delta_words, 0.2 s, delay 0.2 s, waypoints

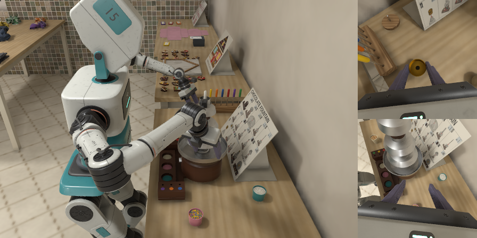R 107 659 868, 24 86 44, 87 0 -49, 80. L 116 867 1522, 44 87 -24, -48 0 -88, 57. Base. Camera 910, 0 51 86, 100 0 0

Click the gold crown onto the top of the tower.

R up 1 L left 6 up 82 near 38 tipaway 0 close 10 B500500500
